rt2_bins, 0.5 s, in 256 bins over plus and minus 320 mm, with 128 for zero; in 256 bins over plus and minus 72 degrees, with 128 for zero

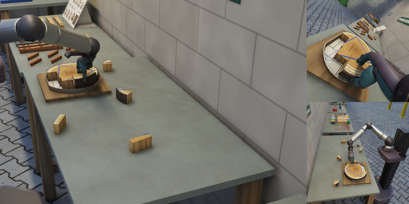R 508 -30 91, 1 11 -99, 11 99 11, 43, tips 15 18 124, 24 76 125, 6 75 125, -10 42 56, -22 42 51. Base. Camera -149 -1881 892, 44 78 -44, 87 -49 1

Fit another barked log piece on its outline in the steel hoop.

0 128 125 122 141 127 128 178 127 119 130 129 133 129 128 133 129 128 128 128 128 128 128 128 128 128
